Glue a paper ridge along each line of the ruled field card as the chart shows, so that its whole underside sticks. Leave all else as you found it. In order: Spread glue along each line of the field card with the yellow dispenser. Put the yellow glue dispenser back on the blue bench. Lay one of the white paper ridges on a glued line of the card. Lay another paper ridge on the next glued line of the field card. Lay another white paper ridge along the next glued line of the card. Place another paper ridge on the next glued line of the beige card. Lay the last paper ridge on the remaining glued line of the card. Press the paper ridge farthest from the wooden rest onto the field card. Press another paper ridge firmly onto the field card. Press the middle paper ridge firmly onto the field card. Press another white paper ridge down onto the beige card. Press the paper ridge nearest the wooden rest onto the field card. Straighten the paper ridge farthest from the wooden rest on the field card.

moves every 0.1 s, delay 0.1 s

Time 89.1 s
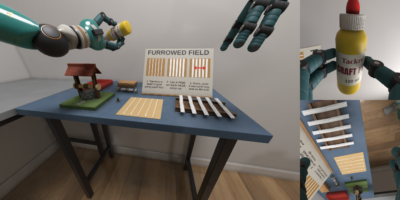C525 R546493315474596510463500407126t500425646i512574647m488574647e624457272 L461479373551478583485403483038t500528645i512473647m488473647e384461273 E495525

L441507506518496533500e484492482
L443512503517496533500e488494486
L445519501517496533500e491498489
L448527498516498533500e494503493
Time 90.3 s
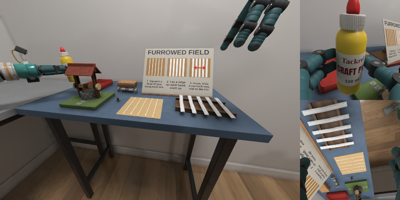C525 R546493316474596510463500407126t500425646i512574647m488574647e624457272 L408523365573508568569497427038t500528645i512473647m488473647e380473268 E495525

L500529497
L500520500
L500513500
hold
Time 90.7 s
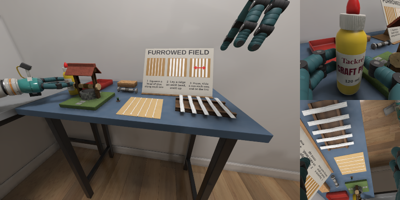C525 R546493316474596510463500407126t500425646i512574647m488574647e624457272 L407532365573510568568500427038t500528645i512473647m488473647e382481269 E495525

hold
L500501500t500490497i500509498m500508498
Lt500497499i500503499m500503499
Lt500501500i500499500m500499500
Lt500502500i500498500m500498500
Lt500503500i500497500m500497500
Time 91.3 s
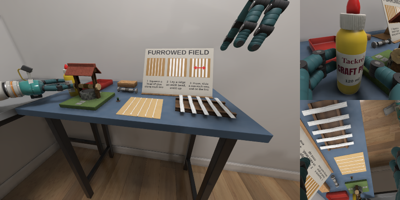C525 R546493316474596510463500407126t500425646i512574647m488574647e624457272 L407532365573509568568500427041t500529645i512472647m488472647e382481269 E495525

Lt500504500i500496500m500496500
Lt500512500i500488500m500488500
Lt500519500i500481500m500481500
Lt500524500i500475500m500475500
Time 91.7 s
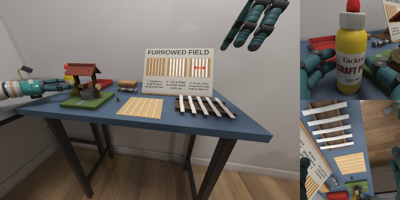C525 R546493316474596510463500407126t500425646i512574647m488574647e624457272 L407533365573510568568500427062t500540646i512461647m488461647e382481269 E495525

Lt500519500
hold
hold
hold
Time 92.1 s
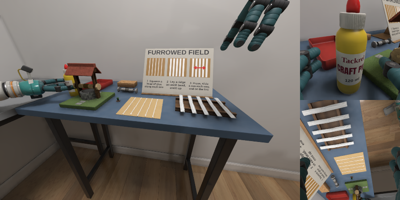C525 R546493316474596510463500407126t500425646i512574647m488574647e624457272 L407533365573510568568500427099t500559646i512443647m488443647e382481269 E495525

hold
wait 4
R500501500500501501500 L499500499
R499502501498505501500 L494497495
R498504503496511502500 L488494488
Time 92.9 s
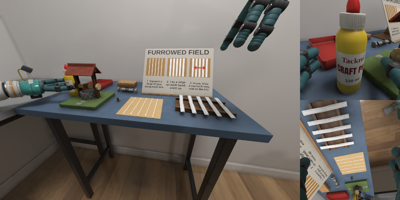C525 R546494316474596510460499408126t500425646i512574647m488574647e624457272 L406532364573510568568500427099t500559646i512442647m488443647e382480268 E495525

R495507505493519503500 L481489478500501501500
R494511507489527505500 L481485469501502500500
R493513508487532505500 L496480460502504498500e479472475
R493514508487534505500 L515478455503506497500
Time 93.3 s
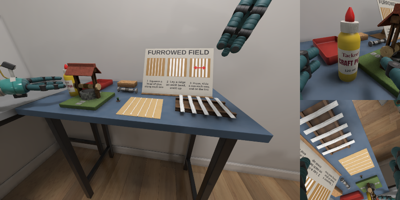C525 R543498318471595505431483430126t500425646i512574647m488574647e622460275 L401526351575508566566500425099t500559646i512442647m488443647e373471260 E495525

R493514509487535505500 L527479453504506496500
R493515509487535505500 L534486452504506495500
R493513510487534505500 L538488454504506494500
R493513510487534504500 L540490455504505494500
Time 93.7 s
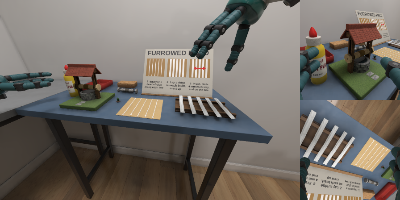C525 R540504322467594503409469471126t500425646i512574647m488574647e620464277 L412520333579500561561500421100t500559646i512442647m488443647e366463247 E495525

R492514510487535504500 L541491456504505495500
R492515510487535504500e496504505 L542490457504505495500
R492514510487534504500 L541490460503504496500e497494490
R492514510487535503500 L539491464502503497500
